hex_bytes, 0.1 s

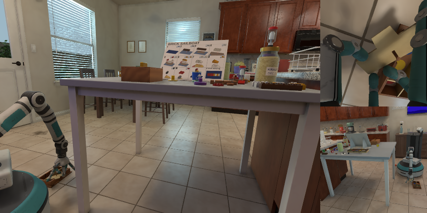R -740 809 1141, -3 100 -4, -64 2 76, 36, tips 0 -28 132, 100 -33 140, 14 20 132, -15 20 132, -101 -33 140. Base. Camera 888, 1 21 98, 100 -3 0

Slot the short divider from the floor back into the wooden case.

87F8A47F78078116C7DD9800800800800800800800800800800800800800800800800800800
